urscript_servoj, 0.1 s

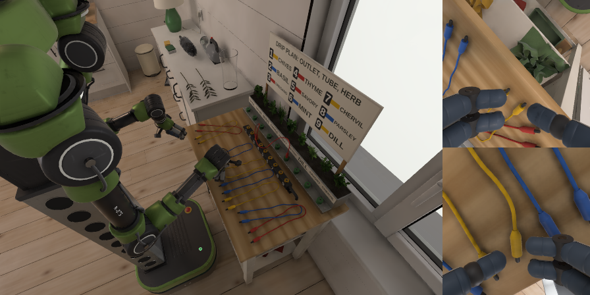R joints -22 -13 116 27 -72 144, 380 -30 789, -6 3 -100, -52 -86 0, 18, tips 0 -18 129, 12 17 131, -12 17 131. L joints -6 -40 143 -19 -104 -45, 269 225 843, 44 -21 -87, -53 73 -44, 18, tips 0 18 129, 12 -17 131, -12 -17 131. Torso joints 600. Base. Camera 249 -542 1608, 18 62 -77, 92 -37 -9
servoj([-0.3822, -0.2201, 2.0215, 0.4725, -1.2646, 2.5050]) # right
rq_move(220) # right
set_thumb([0.000, -0.018, 0.129]) # right
set_index([0.012, 0.017, 0.131]) # right
set_middle([-0.012, 0.017, 0.131]) # right
servoj([-0.0980, -0.7039, 2.4962, -0.3289, -1.8100, -0.7911]) # left
rq_move(218) # left
set_thumb([0.000, 0.018, 0.129]) # left
set_index([0.012, -0.017, 0.131]) # left
set_middle([-0.012, -0.017, 0.131]) # left
set_torso([0.600])
set_base([0.000, 0.000, 0.0000])

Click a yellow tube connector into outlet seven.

servoj([-0.3872, -0.2279, 1.9809, 0.4647, -1.2098, 2.5115]) # right
rq_move(219) # right
set_thumb([0.000, -0.018, 0.130]) # right
set_index([0.012, 0.016, 0.131]) # right
rq_move(217) # left
set_thumb([0.000, 0.018, 0.130]) # left
set_middle([-0.012, -0.018, 0.131]) # left
